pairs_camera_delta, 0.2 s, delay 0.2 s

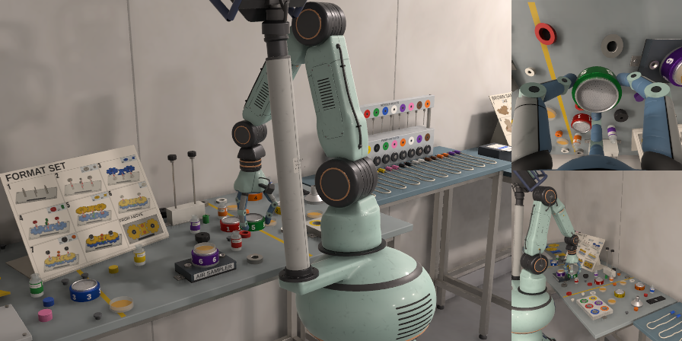R -10 139 1686, 3 96 28, -100 5 -7, 66, tips 0 -41 146, 36 20 146, -35 20 146. Base. Camera 1539, -2 -96 -27

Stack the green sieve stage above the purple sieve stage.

position x=-72 y=+11 z=-66 rotation rx=-0.4 ry=-0.1 rz=+0.2 grip=-14 thumb thumb_x=+0 thumb_y=+15 thumb_z=-4 index index_x=-20 index_y=-11 index_z=-6 middle middle_x=+20 middle_y=-11 middle_z=-6 | base forward=+0 left=+0 turn_left=+0.0
